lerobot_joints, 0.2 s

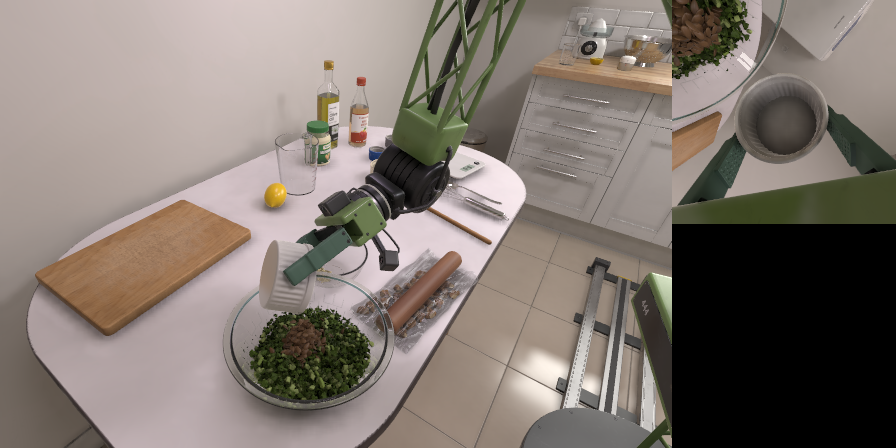R joints -9 35 133 124 66 -134, 735 293 207, 46 84 -30, -63 54 56, 91. Torso joints 554. Base. Camera 530 617 545, 31 -76 -57, -92 -40 3
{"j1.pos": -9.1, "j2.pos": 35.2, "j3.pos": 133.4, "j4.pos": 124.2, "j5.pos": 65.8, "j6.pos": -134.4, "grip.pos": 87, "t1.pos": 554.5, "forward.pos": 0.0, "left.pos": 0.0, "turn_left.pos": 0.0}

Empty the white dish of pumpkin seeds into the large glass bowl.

{"j1.pos": -10.0, "j2.pos": 30.8, "j3.pos": 131.2, "j4.pos": 119.5, "j5.pos": 53.7, "j6.pos": -126.7, "grip.pos": 78, "t1.pos": 554.5, "forward.pos": -0.1, "left.pos": -0.1, "turn_left.pos": 0.0}
